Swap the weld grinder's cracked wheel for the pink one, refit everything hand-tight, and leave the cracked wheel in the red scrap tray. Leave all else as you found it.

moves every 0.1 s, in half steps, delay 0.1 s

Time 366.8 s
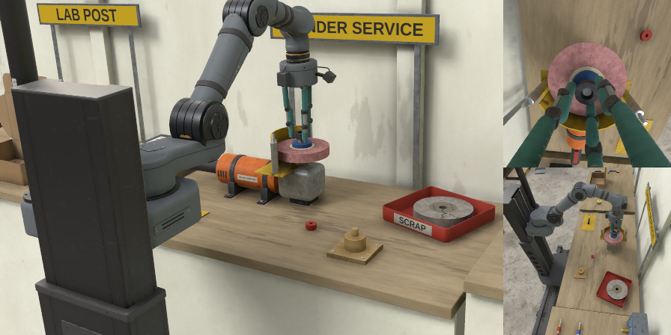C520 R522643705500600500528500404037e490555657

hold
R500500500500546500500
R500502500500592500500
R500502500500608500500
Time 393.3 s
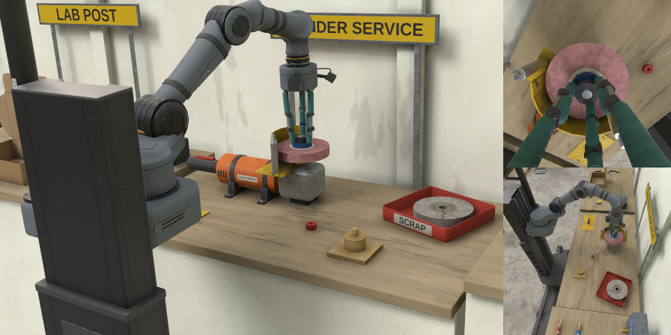C520 R522645706500600500572500431038e479561666

hold
R500500500500494500500
R500500500500458500500
R501500502500420500500
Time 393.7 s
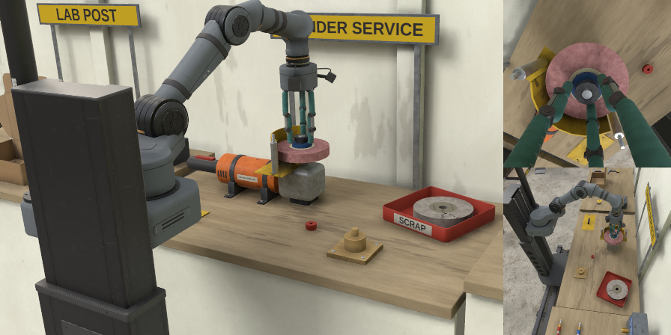C520 R522645705500600500572500431049e479561666

R500500500500404500500
R500500500500400500500
R500498500500400500500
R500500500500400500500
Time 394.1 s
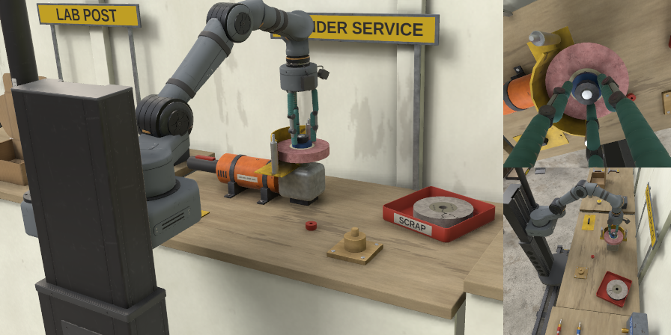C520 R522645706500600500600500491049e480559665

R500500500500400500500
R500500500500400500500
R500500500500400500500
R500500500500402500500
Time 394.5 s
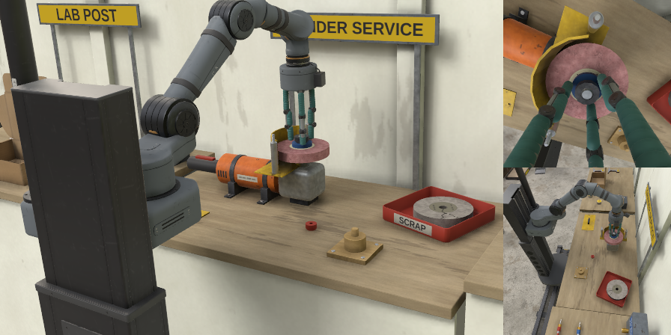C520 R522645706500600500579500561049e482557664

R500500500500400500500
R500500500500400500500
R500500500500400500500
R500500500500406500500
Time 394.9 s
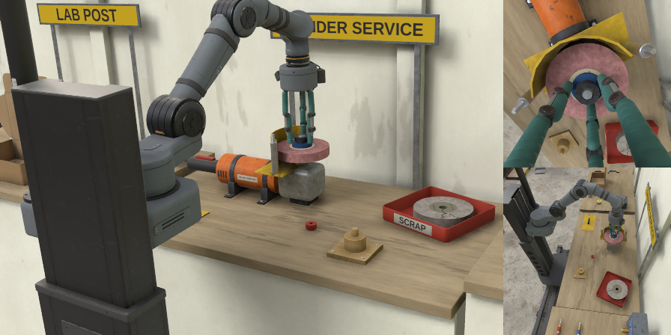C520 R522645706500600500526500597049e483556663

R500500500500442500500
R500500500500480500500
hold
hold
